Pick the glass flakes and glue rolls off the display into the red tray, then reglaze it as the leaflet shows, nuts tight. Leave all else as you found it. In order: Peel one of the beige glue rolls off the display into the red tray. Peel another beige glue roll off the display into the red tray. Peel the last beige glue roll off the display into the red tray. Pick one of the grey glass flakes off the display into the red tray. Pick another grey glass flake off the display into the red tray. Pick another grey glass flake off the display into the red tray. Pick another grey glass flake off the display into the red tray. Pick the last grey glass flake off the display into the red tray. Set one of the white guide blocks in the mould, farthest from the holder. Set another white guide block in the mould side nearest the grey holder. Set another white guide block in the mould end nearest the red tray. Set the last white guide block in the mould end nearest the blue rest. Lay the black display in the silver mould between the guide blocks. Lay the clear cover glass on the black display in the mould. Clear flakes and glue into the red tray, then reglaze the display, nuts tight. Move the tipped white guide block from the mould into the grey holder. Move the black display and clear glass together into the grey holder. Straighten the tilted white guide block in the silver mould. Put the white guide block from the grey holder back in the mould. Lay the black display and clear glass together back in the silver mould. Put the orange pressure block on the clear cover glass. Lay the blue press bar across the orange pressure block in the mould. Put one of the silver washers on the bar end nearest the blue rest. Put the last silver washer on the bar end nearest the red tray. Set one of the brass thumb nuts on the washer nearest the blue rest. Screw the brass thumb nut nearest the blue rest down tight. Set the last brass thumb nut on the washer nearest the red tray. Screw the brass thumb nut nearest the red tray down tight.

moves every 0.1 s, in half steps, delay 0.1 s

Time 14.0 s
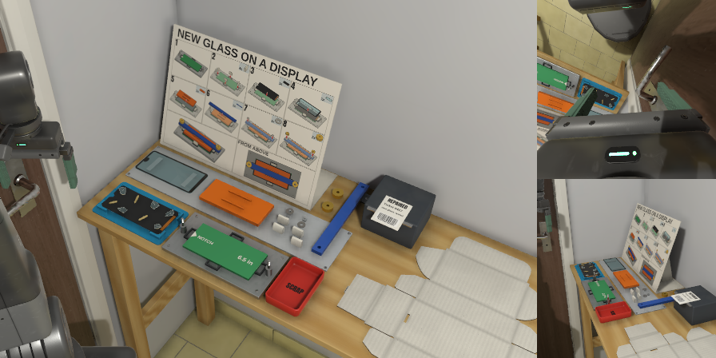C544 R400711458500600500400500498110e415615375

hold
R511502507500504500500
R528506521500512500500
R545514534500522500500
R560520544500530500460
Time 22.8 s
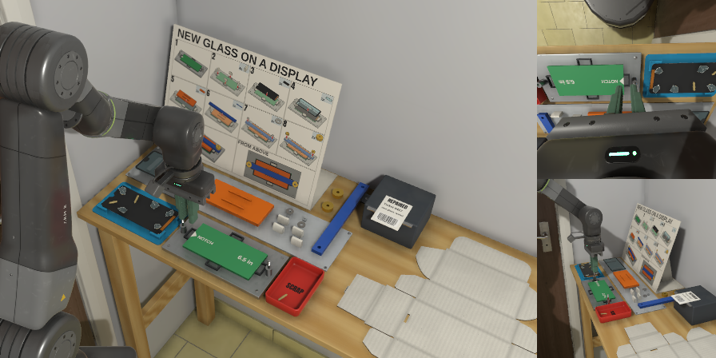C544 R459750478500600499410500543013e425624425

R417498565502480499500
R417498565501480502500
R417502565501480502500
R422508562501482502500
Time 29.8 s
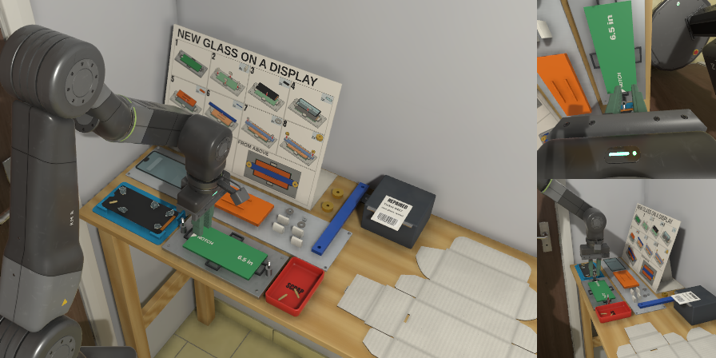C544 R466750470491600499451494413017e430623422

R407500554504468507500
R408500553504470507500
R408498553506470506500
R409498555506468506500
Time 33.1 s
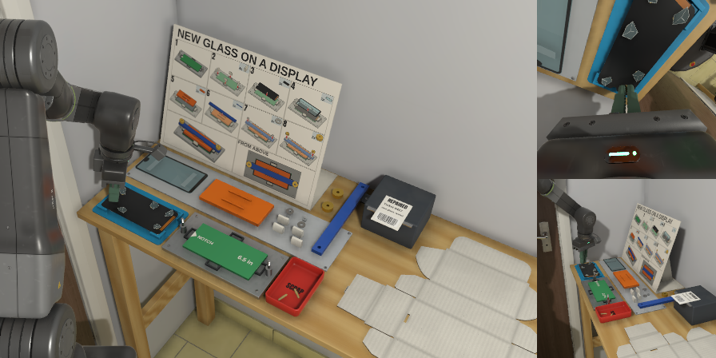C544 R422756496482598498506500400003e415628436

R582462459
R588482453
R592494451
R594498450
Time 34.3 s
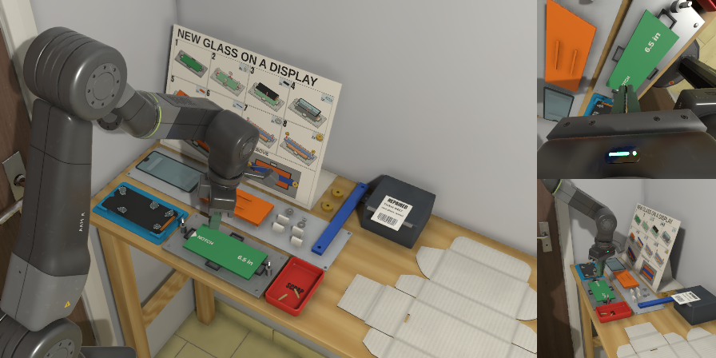C544 R482749466481598498506500400003e442627424

R590498452
R589498450
R589500450
R587508451
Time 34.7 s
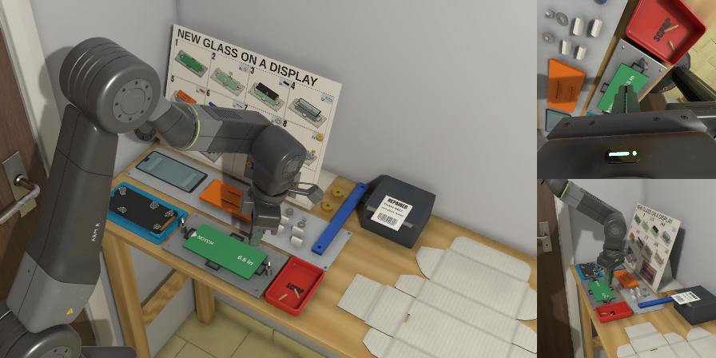C544 R502749455481598498506500400003e454631422

R580526455
R566546459
R536554474
R507550489502500499500
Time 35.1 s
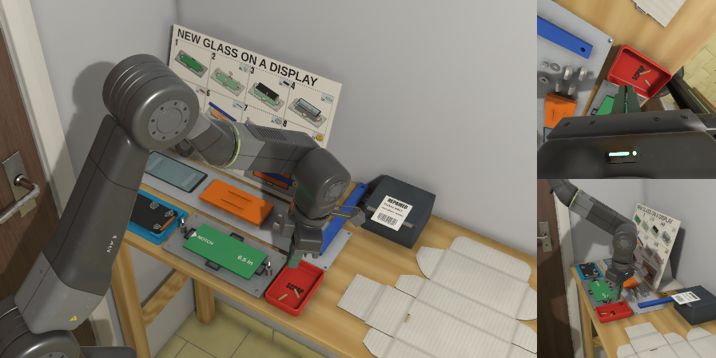C544 R519756446481598498506500400003e466637422

R494536497
R495522499500500500510
R496512500
hold
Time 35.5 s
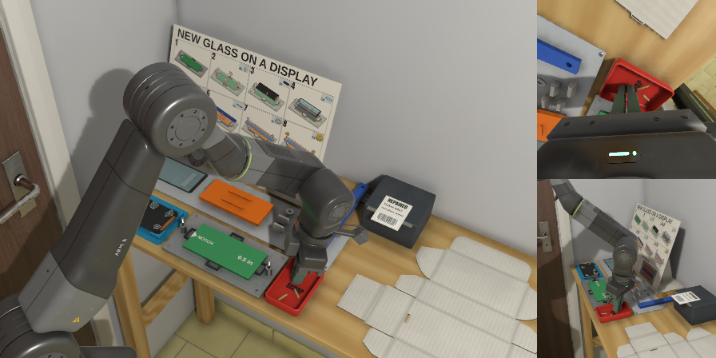C544 R518764446481598499506500400003e468640424

hold
hold
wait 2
R502482499
R501462502501500497500
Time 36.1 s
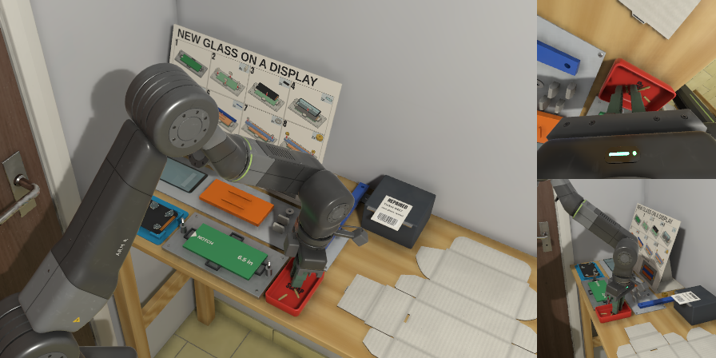C544 R519763446481598499506500400013e468639423

R486444513
R467436526500500496513
R441452542500500493500
R419476552500500493500
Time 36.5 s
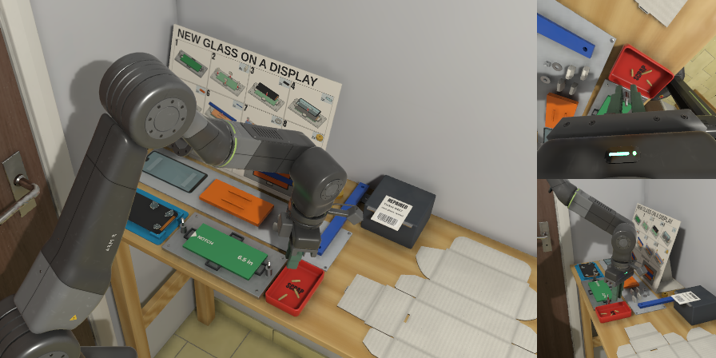C544 R512751451485599499506500400014e457632421

R409492555500500496500
R409496555501500495500
R409498555501500495500
R409498555501500495500
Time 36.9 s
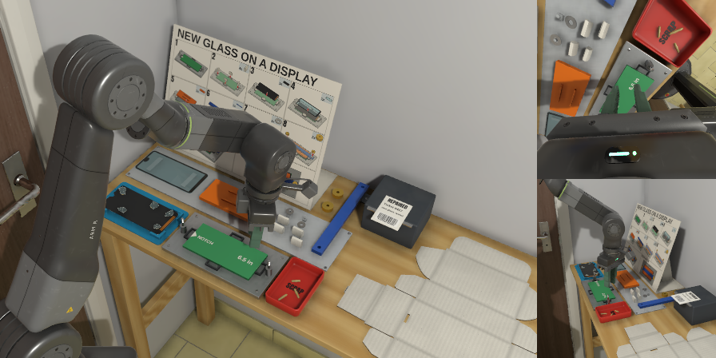C544 R492750464490599499506500400026e444628424

R409500555501500495500
R409498555501500495500
R409498555501500495500
R409500555501500495500
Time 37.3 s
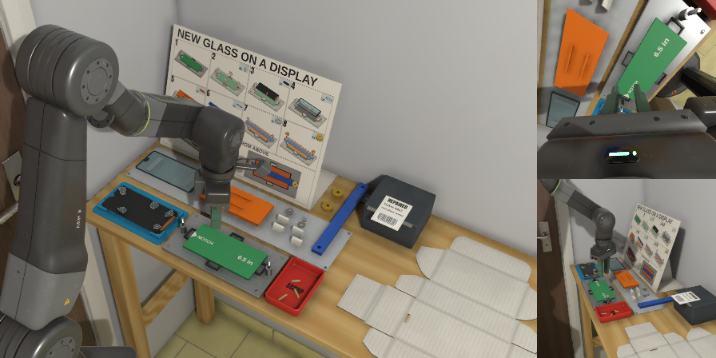C544 R472750476494600500506500400026e433626427

R411502554501500495500
R415506552501500495500
R434522538500500496500
R459534521501500497500
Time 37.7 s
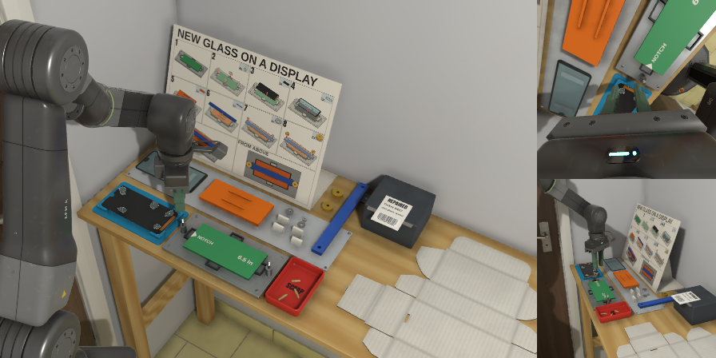C544 R455753487499600500506500400026e424627432

R483526510
hold
hold
hold
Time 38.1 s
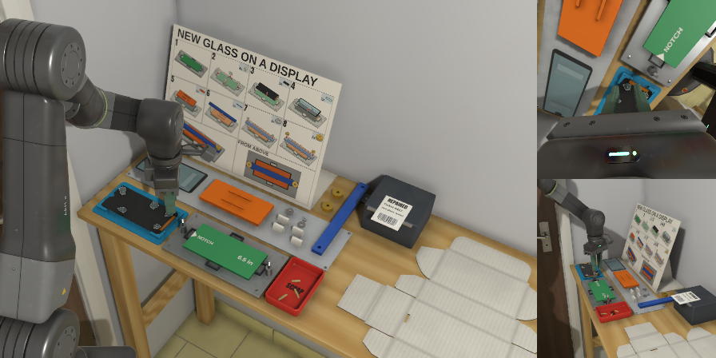C544 R453756489499600500506500400026e423628435

R498510497
R498522497
R499526498
R499522498
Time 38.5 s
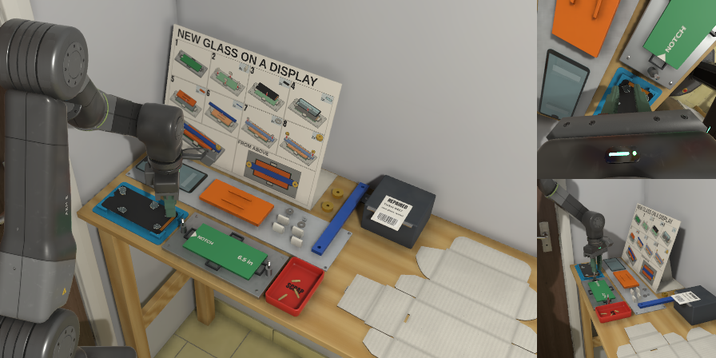C544 R452760489499600500506500400026e424630437

R498516497499500498500
R499508498
hold
hold
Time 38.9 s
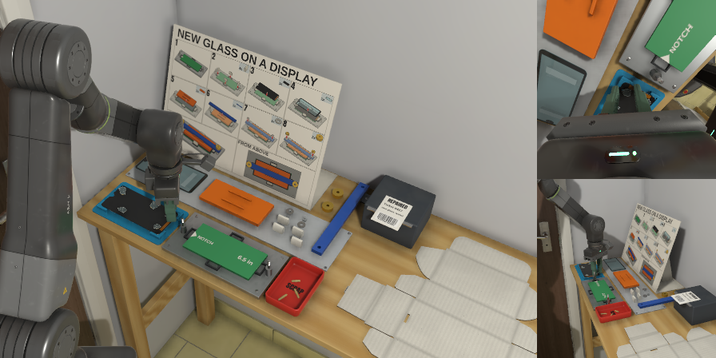C544 R452762489500600500507500400026e424631439

R499498498500502500487
hold
hold
hold
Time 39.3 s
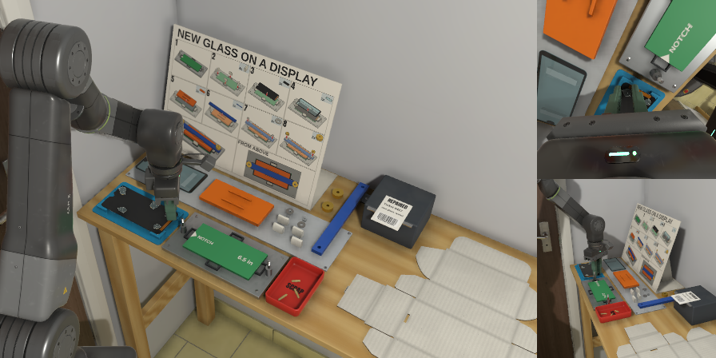C544 R452762489500600500506500400015e424631439

hold
hold
R501476495
R510450489
R532438472
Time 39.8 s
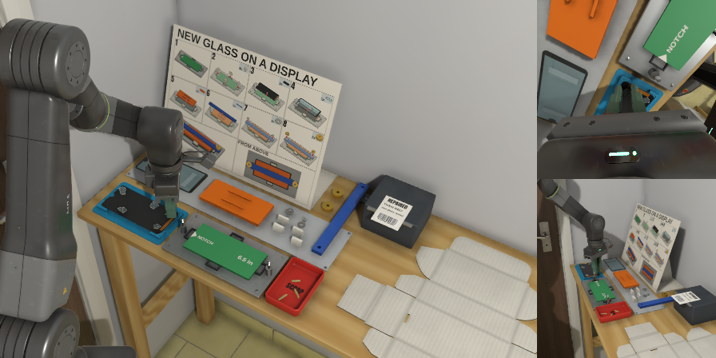C544 R453757488500600500506500400015e424628435

R555442456
R572460444
R581480436
R583494433500500500500
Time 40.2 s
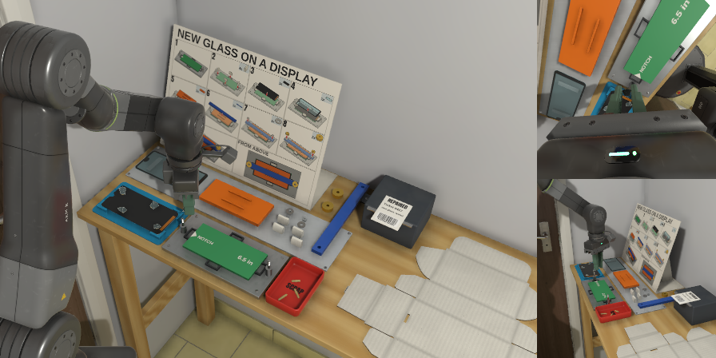C544 R468748477500600500506500400015e429624425

R583498433
R583498433
R583500433
R583500433
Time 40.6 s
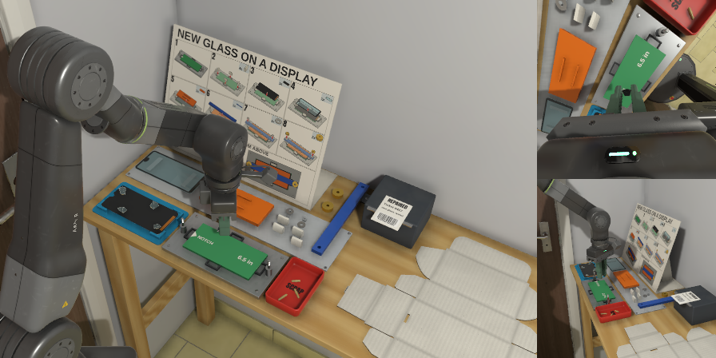C544 R487748462499600500506500400015e437624420

R582500434
R583500435
R583506435
R576524439
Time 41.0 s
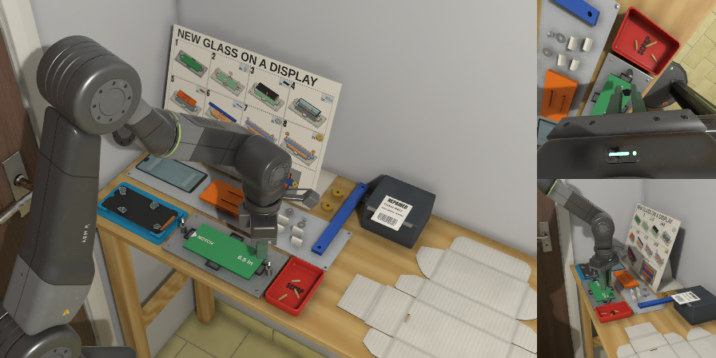C544 R506749448499600500506500400015e447626416

R566544447
R541554467
R514552485
R501538497
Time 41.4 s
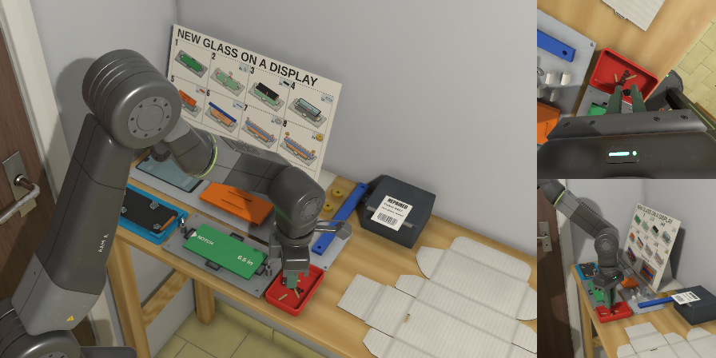C544 R516760440499600500506500400015e458632418

R500524500499502498506
R500512500
R497504499
hold
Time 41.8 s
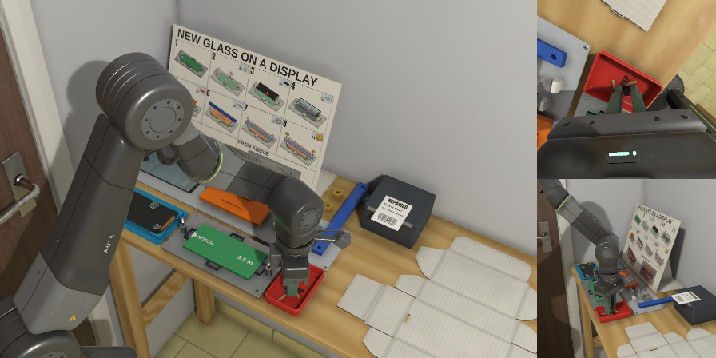C544 R516763440500600500505500400021e460633420

hold
hold
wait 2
R497482499
R496464500500504500500
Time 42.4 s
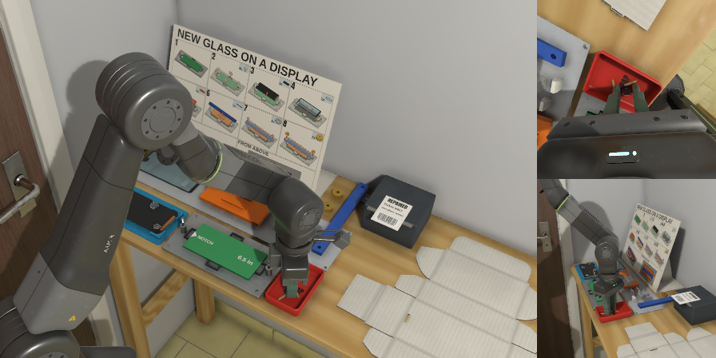C544 R516762440500600500505500400021e459633419

R487448505500514500500
R475440512500526500500
R456448523500532500500
R439462534500534500503
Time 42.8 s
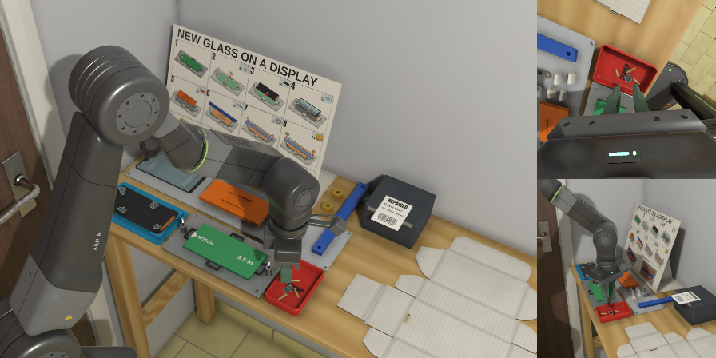C544 R510751443500600500488500401021e450627416

R427478538500536500500
R424490540500536500500
R424496540501534502500
R424498540501534502500
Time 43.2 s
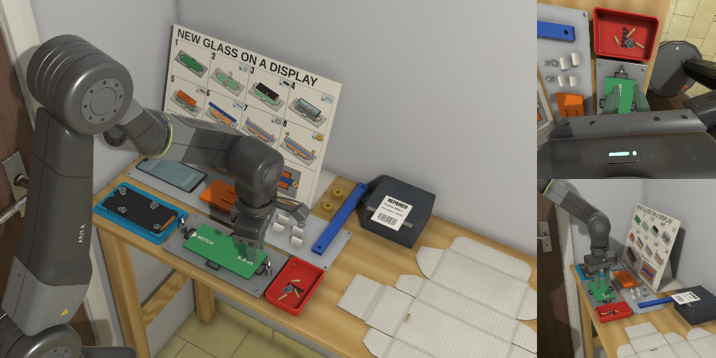C544 R494748452500600500462500408024e440623416

R424498540500536500500
R424500540500536500500
R424500540502536499500
R424500540501536502500
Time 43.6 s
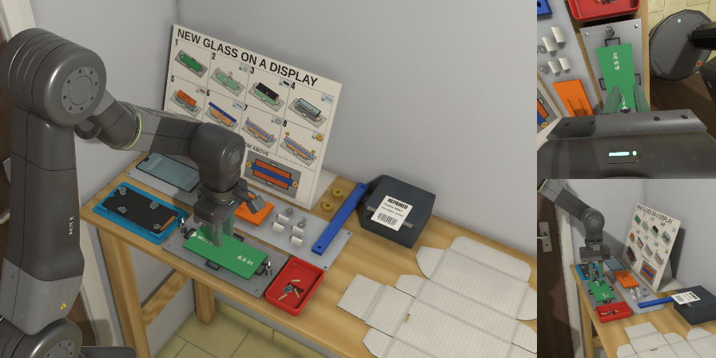C544 R478748461501600500438500421024e431622417

R424498540501536502500
R424498540500536500500
R424498540500536500500
R425502542501536502500
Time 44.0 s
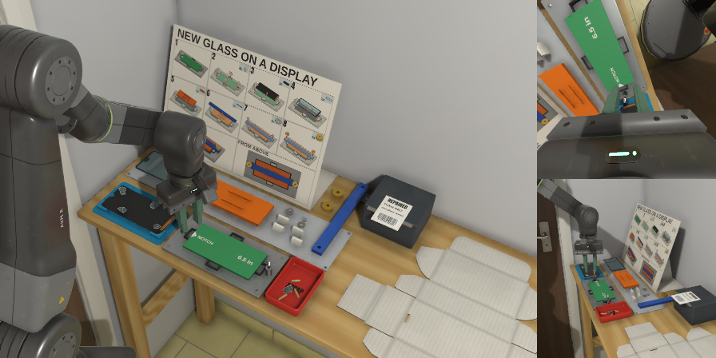C544 R461748470501600499419500441024e424621419

R428512540501536502500
R432524535501534502500
R453534523501528502500
R477538511500522500500
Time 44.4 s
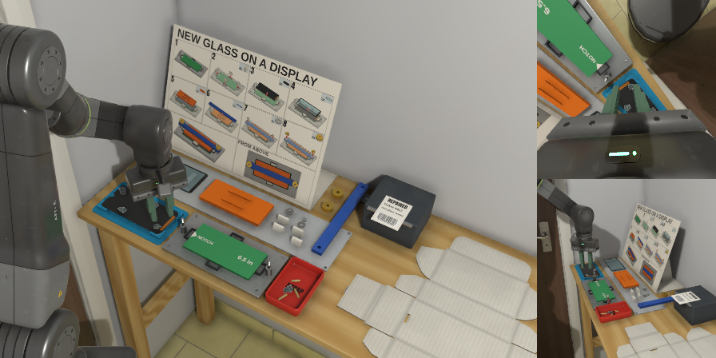C544 R447753477500600500407500463024e420623425

R491524505500514500500
R497508499
hold
hold
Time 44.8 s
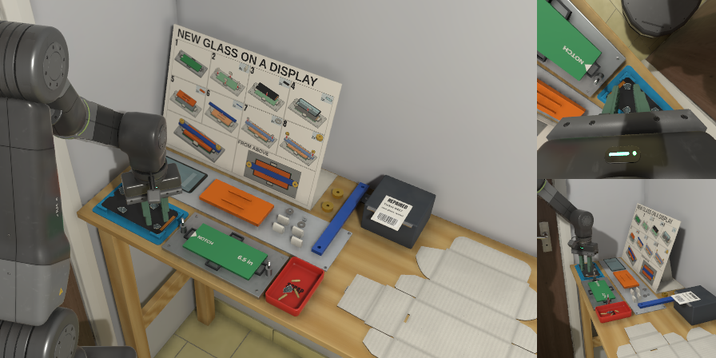C544 R446756478500600499405500469024e420624428

R499510498503498501500
R499522498
R499526498
R499522498
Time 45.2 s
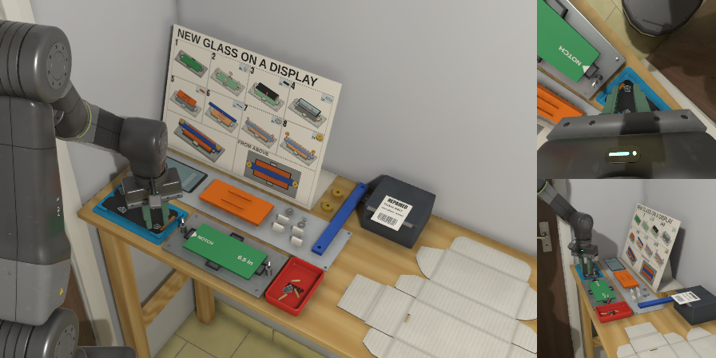C544 R446760478500600500405500468024e421626431

R497514499
R499508498
R499502498
hold
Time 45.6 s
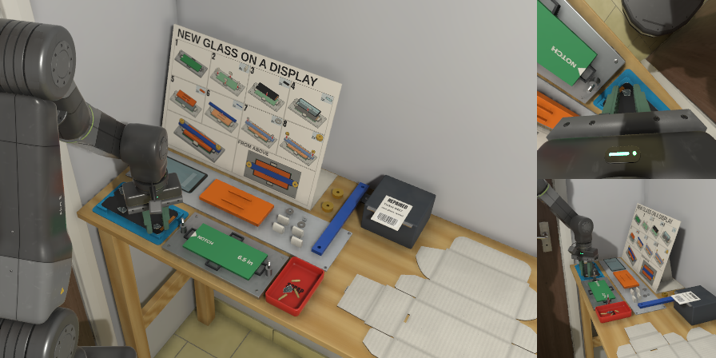C544 R446762478500600500405500468024e421627433

R499498498500500500488
hold
hold
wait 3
R503474498
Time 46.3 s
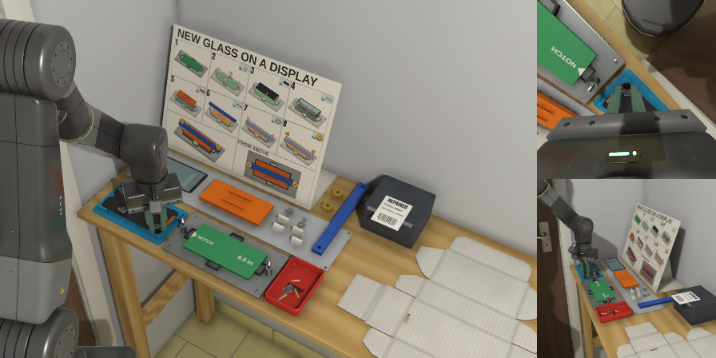C544 R446762478500600500405500468014e421627433

R510450494
R536440482
R563442470
R584460462
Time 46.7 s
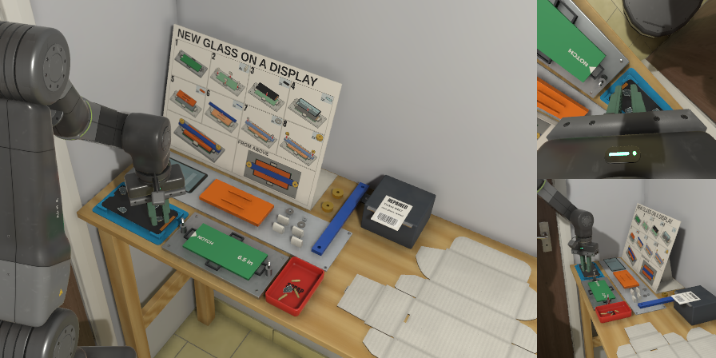C544 R452752475500600501405500468014e422622422

R594480459
R599494459
R600498458
R599500456
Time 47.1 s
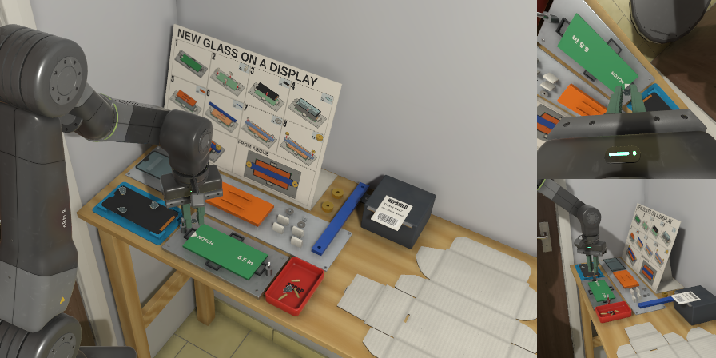C544 R473748467499600501405499468014e431622419

R598500457
R599500459
R599502459
R598502457
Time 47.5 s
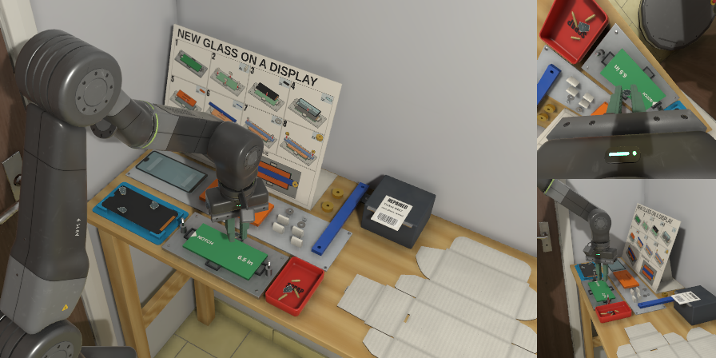C544 R495748458499600501405499468014e442625419

R596506458499498498500
R591524461
R578544466
R548552479
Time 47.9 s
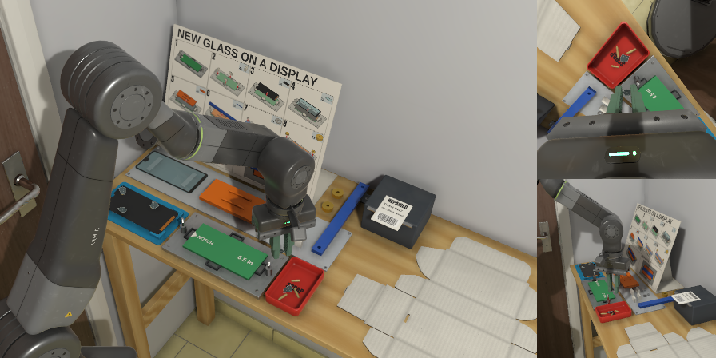C544 R515752449499600500406499467014e456631420

R520552491
R502540496
R499526498502500499506
R497512499
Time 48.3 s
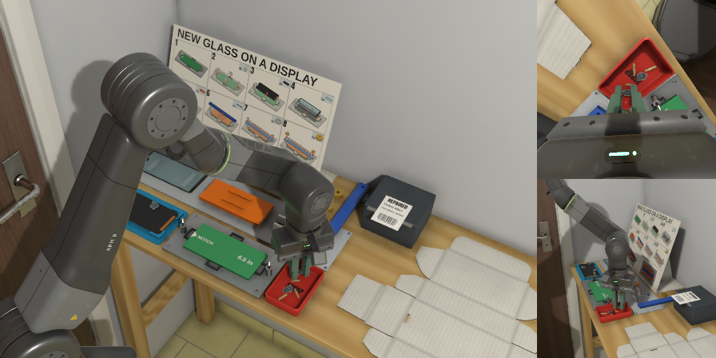C544 R520762447499600500406499467014e462636423

hold
hold
hold
hold
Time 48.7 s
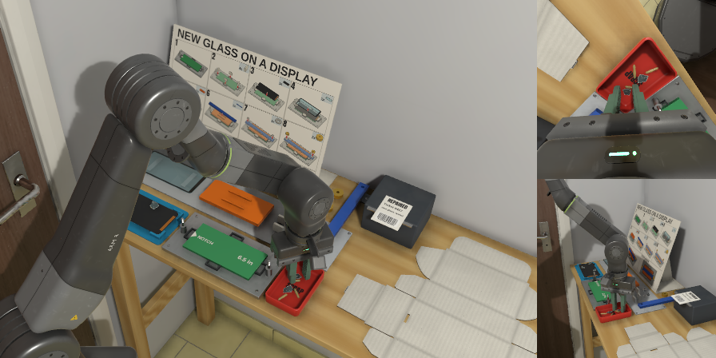C544 R520763447499600501406500467020e462636423

R497482499
R496462500500504500500
R479446512500510500500
R459442524500518500500
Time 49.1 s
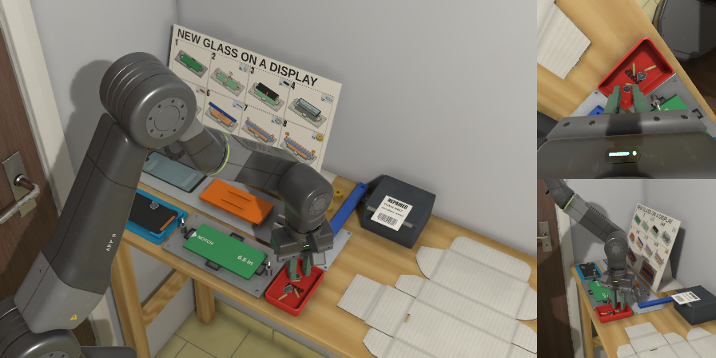C544 R519758447499600501405500469020e458632421

R434456538500522500500
R417478548500524500508
R411492554498524501500
R409498555498524501500
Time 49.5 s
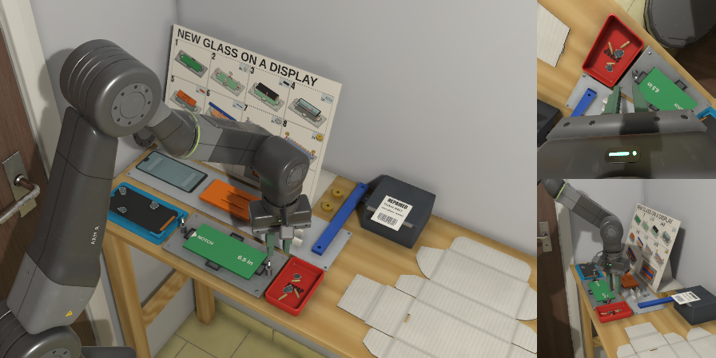C544 R504750457500600501401500486020e446627421

R409500555500524500500
R408498553503524501500
R408498553501524502500
R409498555501524502500
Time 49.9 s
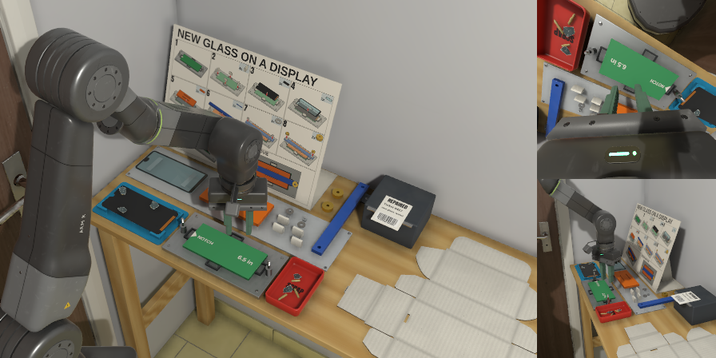C544 R485750469500600500400500504028e436625424

R409500555501524502500
R410500552501524502500
R410498552500524500500
R411498554500524500500
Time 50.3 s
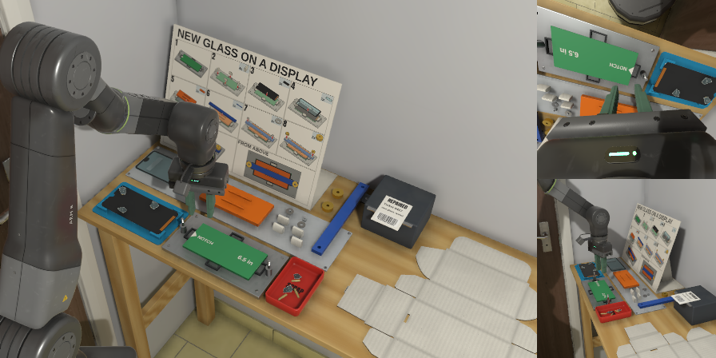C544 R465750481500600500403500522028e426625428

R411502554501524502500
R415508552501524502500
R436522537501520502500
R462534522501514502500
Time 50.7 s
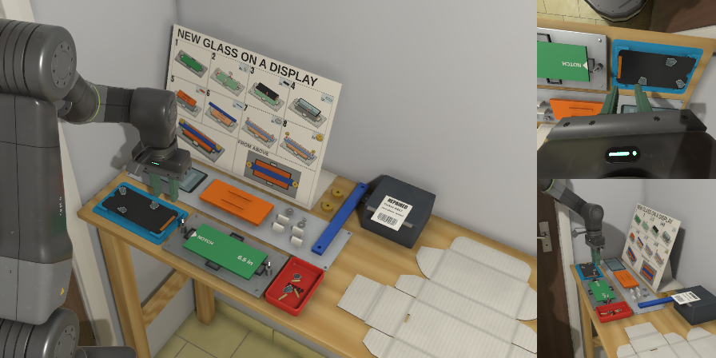C544 R446752493500600500408500539028e419627434

R484524509501508502500
R494508501
hold
R501498497502500499500
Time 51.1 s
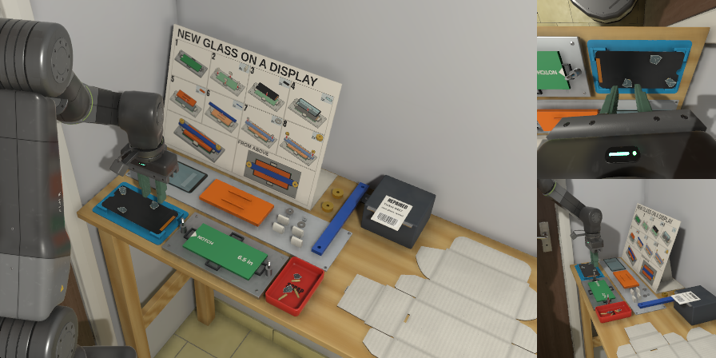C544 R443756495499600500410499544028e419629437

hold
hold
R499510498
R499522498498500501500
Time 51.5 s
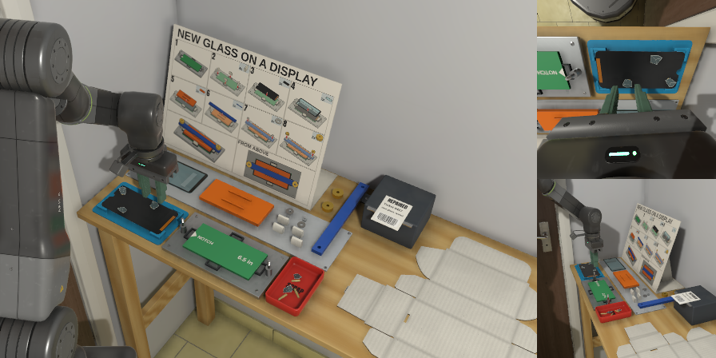C544 R443756495500600501410500544028e419629437

R499526498
R499524498
R499516498
R499508498
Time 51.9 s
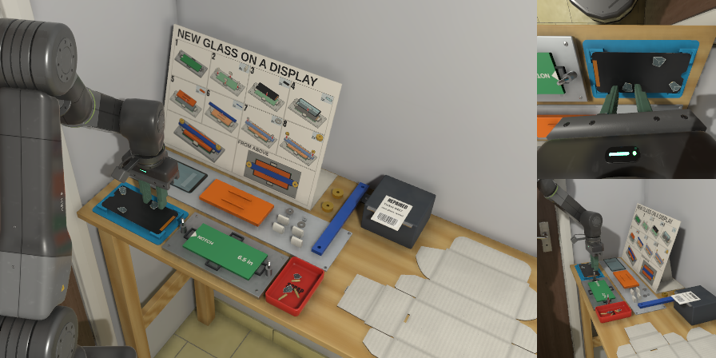C544 R443762495499600500410500544028e419631441

hold
hold
R499498498500500500488
hold
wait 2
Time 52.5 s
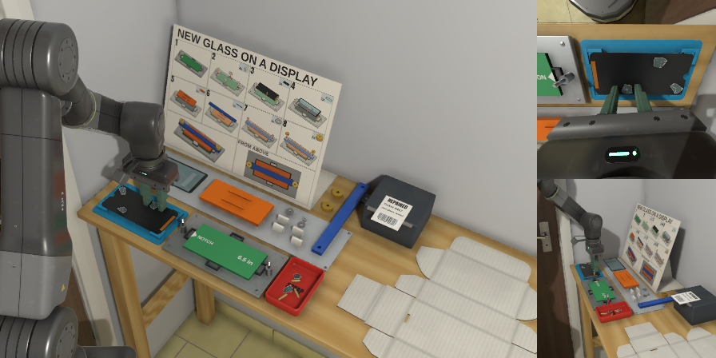C544 R443762495499600500410500544028e419632442

hold
hold
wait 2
R504474495
R510450489
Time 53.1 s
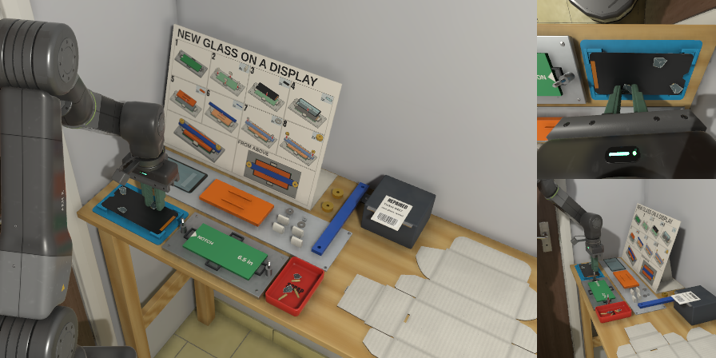C544 R443762495499600500410500544018e419631440

R531438470
R553442453
R570460438
R578480431
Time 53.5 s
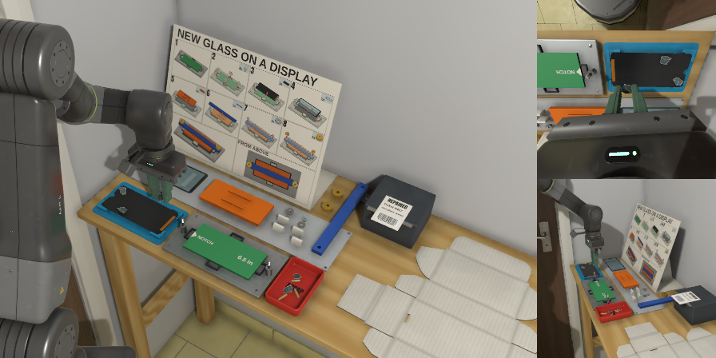C544 R451749488499600500410499544018e423625428

R581492429
R581498429
R581500429
R581500429
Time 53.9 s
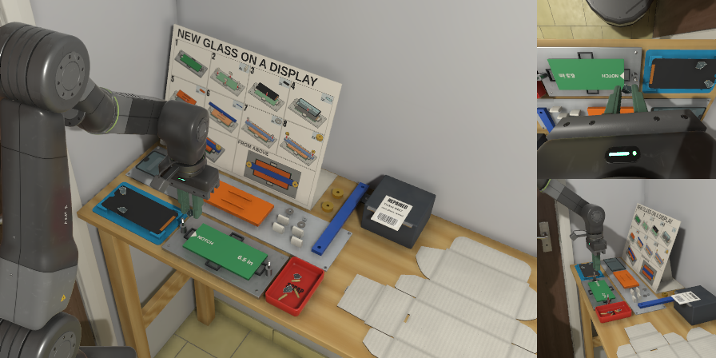C544 R470748472499600500410499544018e430623421

R580500428
R581500429
R581500429
R581500429
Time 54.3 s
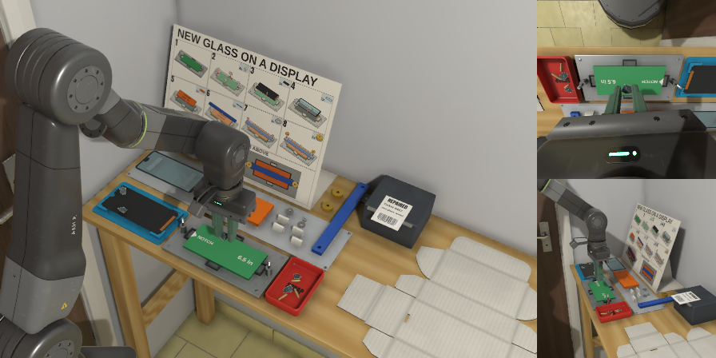C544 R488748457499600500410499544018e438623417

R581500429
R581506432
R576524435
R566542443
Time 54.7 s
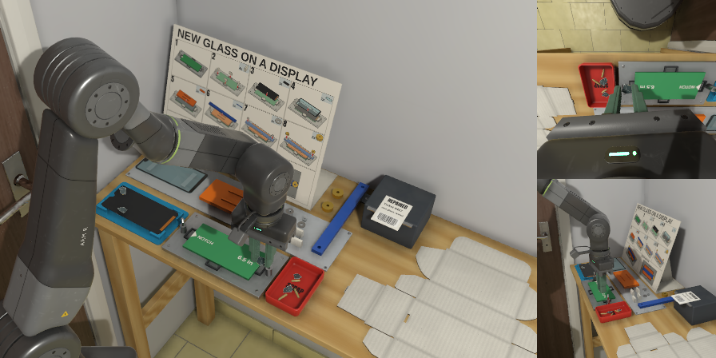C544 R506749442499600500410499544018e449626414

R542552464
R517554485
R501542497
R497526499499500498507
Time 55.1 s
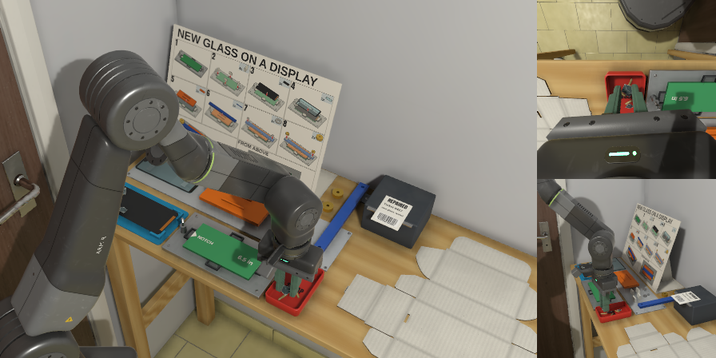C544 R514761435499600500410499544018e458631417

R497512499
hold
hold
hold
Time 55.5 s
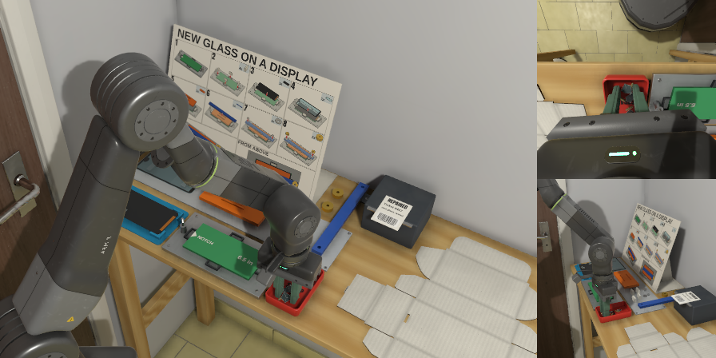C544 R514763435499600500410500544025e459632417

hold
R497482499
R494466501
R474458515500504500500
